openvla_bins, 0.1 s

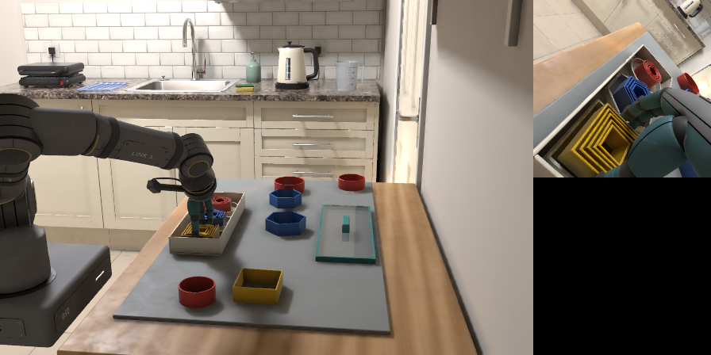R -135 109 1212, -1 96 29, 12 -29 95, 64, tips 13 0 105, 18 76 105, 3 76 105. Base. Camera 487, -1 -96 -28

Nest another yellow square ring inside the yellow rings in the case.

128 127 127 128 128 128 219 128 126 128 128 129 128 128 130 128 128 128 128
